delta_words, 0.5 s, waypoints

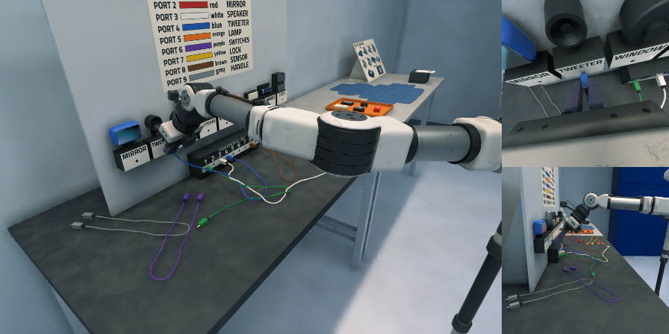R -242 336 758, -52 75 41, 62 0 78, 12. Base. Camera 497, -2 47 88, 100 4 0

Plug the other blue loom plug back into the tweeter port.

R left 7 away 6 tipaway 1 close 12 B500500500
